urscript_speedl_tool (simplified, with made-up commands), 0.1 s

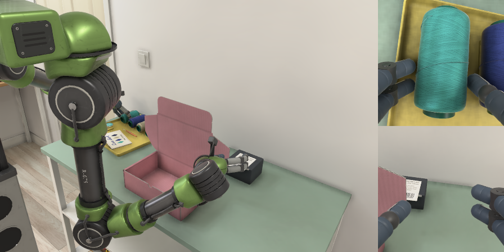R 142 500 775, 63 24 74, 77 -24 -58, 64, tips 0 -41 145, 12 40 147, -12 40 147. L -339 714 1524, 46 85 24, 69 -17 -70, 54, tips 0 36 146, 12 -35 147, -12 -35 146. Base. Camera 1553, 1 45 89, 100 -2 0

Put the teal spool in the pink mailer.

right: speedl(in_tool([0.000, 0.000, 0.000, 0.00, 0.00, 0.00]), a=5)
right: rq_move(126)
right: set_thumb([0.000, 0.000, 0.000])
right: set_index([0.000, 0.000, 0.000])
right: set_middle([0.000, 0.000, 0.000])
left: speedl(in_tool([0.000, 0.000, 0.000, 0.00, 0.00, 0.00]), a=5)
left: rq_move(151)
left: set_thumb([0.000, 0.000, 0.000])
left: set_index([0.000, 0.000, 0.000])
left: set_middle([0.000, 0.000, 0.000])
set_base([0.000, 0.000, 0.00])
